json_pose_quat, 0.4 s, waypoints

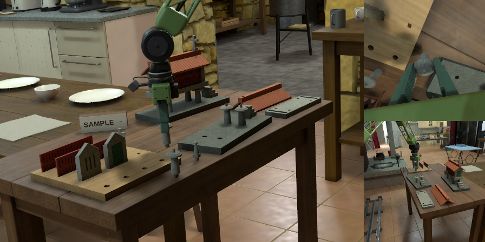R 924 1 58, 0 0 -100, -4 -100 0, 39. Base. Camera 906 1613 548, -2 -96 -28, -100 4 -8
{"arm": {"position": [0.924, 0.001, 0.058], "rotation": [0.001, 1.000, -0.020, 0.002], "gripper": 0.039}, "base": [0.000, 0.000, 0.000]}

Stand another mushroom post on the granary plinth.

{"arm": {"position": [0.801, -0.041, 0.080], "rotation": [0.001, 1.000, -0.020, 0.000], "gripper": 0.000}}
